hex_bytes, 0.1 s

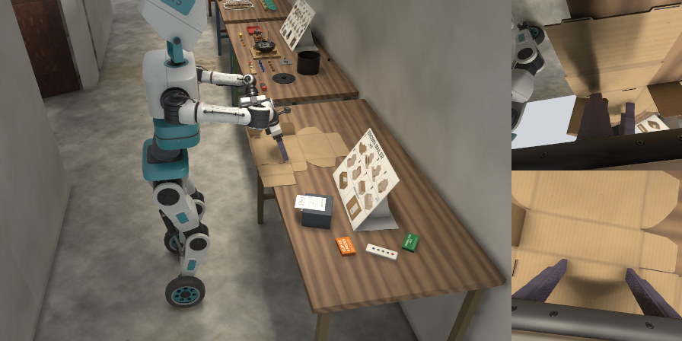R 119 1201 1779, 31 95 5, 17 0 -99, 112. L 0 1186 1953, 15 68 -72, 98 -3 18, 0. Base. Camera 2039, -1 60 80, 100 1 0

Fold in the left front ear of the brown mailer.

8008008008008008001FE78E81F88383E82E809FFF800800800
